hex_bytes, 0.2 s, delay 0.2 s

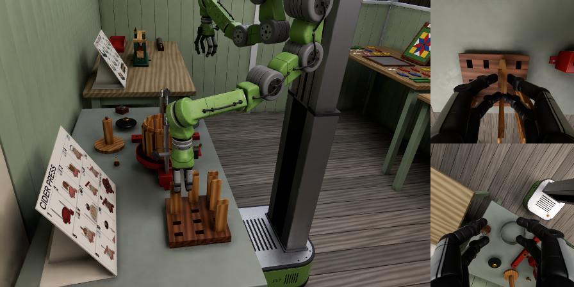R -28 433 1785, 0 100 0, 69 0 -72, 50, tips 18 -33 147, 18 33 147, -18 33 146, -18 -32 146. L -70 633 858, 0 100 0, -20 0 98, 12, tips 19 13 147, 18 -15 147, -18 -7 147, -18 7 147. Base. Camera 765, 3 48 88, 100 -6 0

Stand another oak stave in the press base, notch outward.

8008008008008008009A38008008008008008008008008008008008007FF7FF7DA800800800FFF8007CA7E28008597C28008587C48007A77C4800800800
